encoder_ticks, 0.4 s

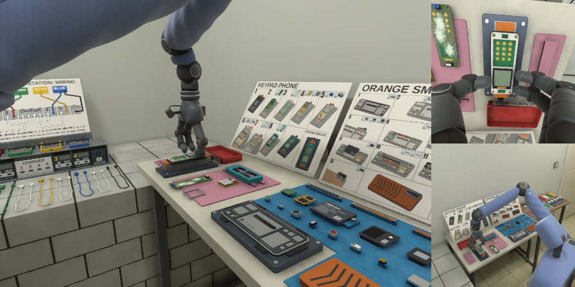R joints 119 17 -112 105 -69 23 98, 713 36 49, 0 2 -100, 18 98 2, 41, tips 0 -33 159, 15 31 160, -15 31 160. Torso joints 460. Base. Camera 209 -685 303, 62 74 -25, 76 -65 -3
3400,2238,778,3240,1258,2310,3158,41,0,-33,159,15,31,160,-15,31,160,460,0,0,2048

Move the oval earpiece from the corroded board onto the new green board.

3405,2239,782,3238,1253,2318,3156,42,0,-34,158,15,31,160,-15,31,160,460,0,0,2048
